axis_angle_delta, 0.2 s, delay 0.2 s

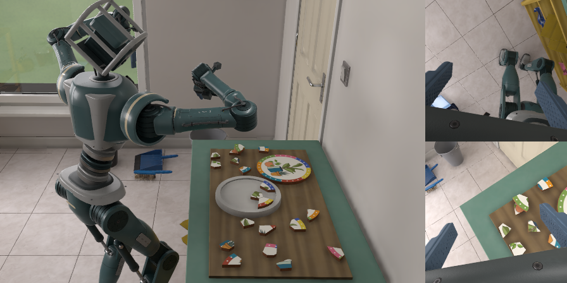R 466 -122 313, 62 26 -74, 39 -92 0, 110. L 329 301 399, 0 -1 -100, 0 -100 1, 110. Base. Camera -791 -1342 1033, 63 62 -47, 70 -71 1

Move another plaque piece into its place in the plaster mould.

right position: 0.2 0.0 -0.1; rotation: -0.26 0.51 -0.82 1.2; gripper: 8.5
left position: 0.0 0.0 0.0
base: 0.0 0.0 0.0
